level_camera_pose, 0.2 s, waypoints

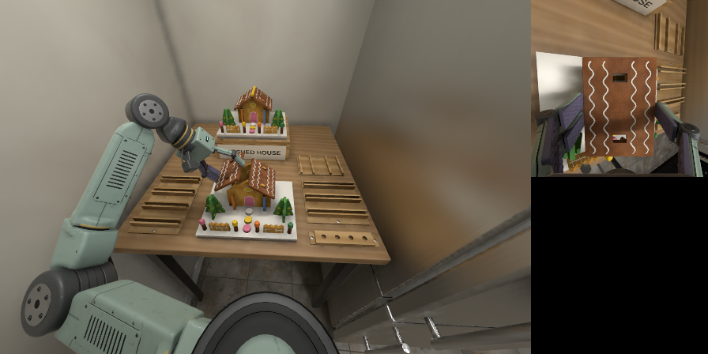R -114 355 415, 56 81 19, 83 -56 -4, 91. Base. Head 0 43. Camera 503, 0 68 73, 100 0 0
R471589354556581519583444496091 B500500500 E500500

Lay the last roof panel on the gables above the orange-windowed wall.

R473591353556581519583444496089
